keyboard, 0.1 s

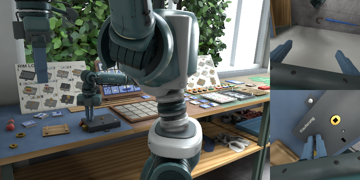R -213 409 1014, -1 100 0, 100 1 -3, 8. L -217 93 507, 1 100 0, 43 0 -90, 110. Base. Camera 452, 0 25 97, 100 -2 0

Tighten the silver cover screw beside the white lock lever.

R> e10 x8
